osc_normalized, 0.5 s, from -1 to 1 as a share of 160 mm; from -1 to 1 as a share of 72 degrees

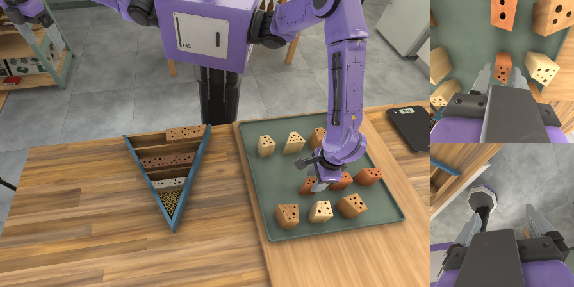R 388 -413 352, 0 0 -100, 0 -100 0, 94. L 473 483 102, 0 0 -100, 96 29 0, 45. Base. Camera 875 287 787, -53 -17 -83, -30 95 0

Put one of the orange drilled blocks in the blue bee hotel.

[0.000, 0.000, 0.000, 0.000, 0.000, 0.000, -1.00, 0.001, -0.003, 0.063, 0.000, 0.000, 0.000, 0.99, 0.000, 0.000, 0.000]
